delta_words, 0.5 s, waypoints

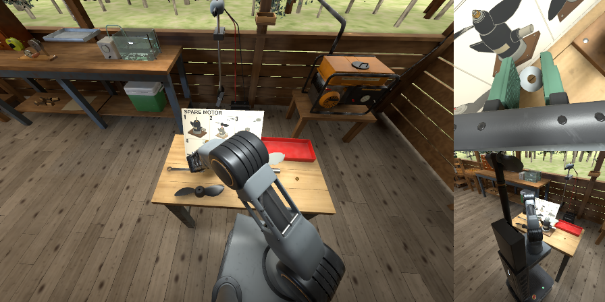R -35 646 449, 47 64 61, 78 1 -62, 27. Base. Head 17 53. Camera 752, 0 80 60, 100 0 0

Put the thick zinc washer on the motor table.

R down 77 near 13 tipaway 0 close 9 B500500500 E499500
